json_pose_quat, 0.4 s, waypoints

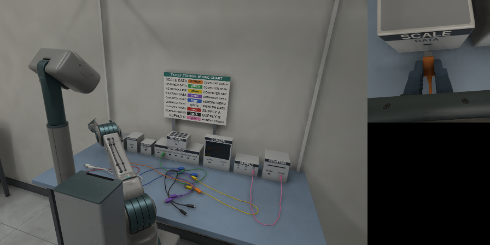R 621 525 52, 59 0 -81, 0 -100 1, 16. Base. Camera -502 -355 701, 89 30 -33, 33 -94 3
{"arm": {"position": [0.621, 0.525, 0.052], "rotation": [0.003, 0.951, 0.003, 0.309], "gripper": 0.016}, "base": [0.000, 0.000, 0.000]}

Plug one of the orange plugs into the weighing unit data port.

{"arm": {"position": [0.645, 0.524, 0.051], "rotation": [0.003, 0.951, 0.003, 0.310], "gripper": 0.000}, "base": [0.000, 0.000, 0.001]}
